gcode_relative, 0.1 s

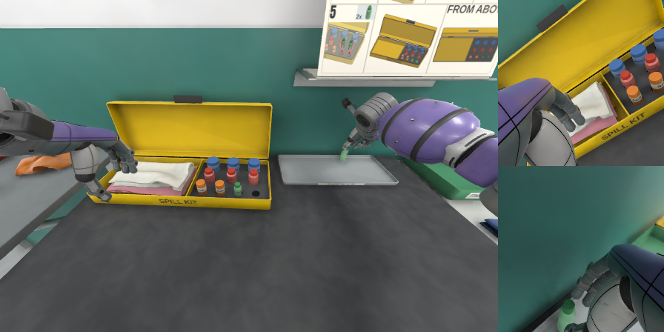R 737 -382 86, 34 15 -93, 41 -91 0, 29, tips 15 25 124, 24 69 125, 6 69 125, -10 40 66. L 434 252 192, 0 0 -100, -100 1 0, 60, tips 15 -9 124, 21 -84 125, 4 -84 125, -13 -85 121. Base. Head 0 38. Camera 197 0 412, 79 0 -62, 0 -100 0

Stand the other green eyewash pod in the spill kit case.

T1 G91 G1 X4.6 Y-1.5 Z-0.4
T2 G91 G1 X0.0 Y0.0 Z0.0 A0.0 B0.0 C0.0 S60.0
